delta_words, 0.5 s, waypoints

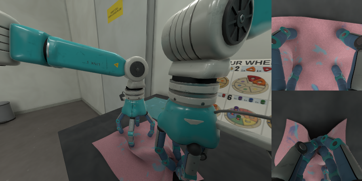R 80 175 123, 1 100 -2, -98 1 19, 0, tips 0 -2 124, 7 0 124, 0 11 123, -12 0 119. L -2 225 267, 2 100 -4, 18 4 98, 85, tips 0 49 123, 49 0 123, 0 -49 123, -50 0 123. Base. Camera 241, 0 27 96, 100 0 0

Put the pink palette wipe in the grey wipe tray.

Rt500519487i475500482m500476484r513500492 L down 5 open 1t500500500i499500500m500500500r502500500 B500500500
